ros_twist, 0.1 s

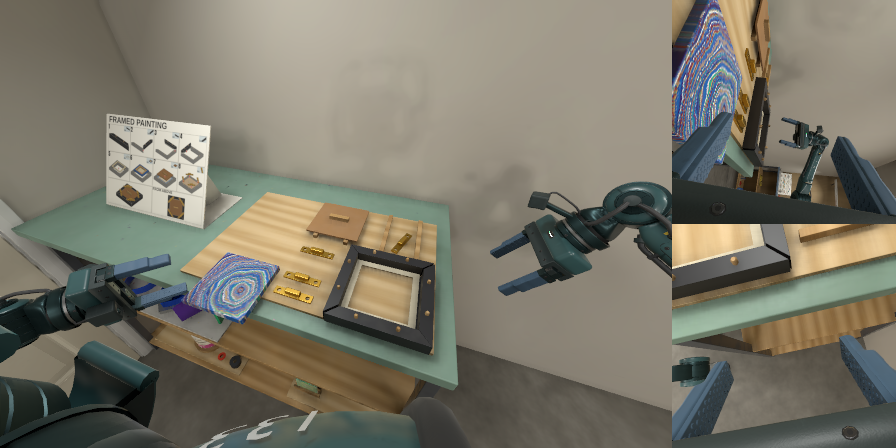R 526 -185 90, 0 51 -86, 100 0 0, 92. L 280 415 110, 75 -65 -6, -6 -16 98, 85. Base. Camera 110 29 462, 74 26 -62, 33 -94 0

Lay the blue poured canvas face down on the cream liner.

right_twist: {linear: {x: 0.000, y: 0.000, z: 0.000}, angular: {x: 0.00, y: 0.00, z: 0.00}}
right_gripper: {position: 0.092}
left_twist: {linear: {x: -0.099, y: 0.049, z: -0.147}, angular: {x: -0.52, y: 0.08, z: 0.53}}
left_gripper: {position: 0.085}
cmd_vel: {linear: {x: 0.000, y: 0.000}, angular: {z: 0.00}}
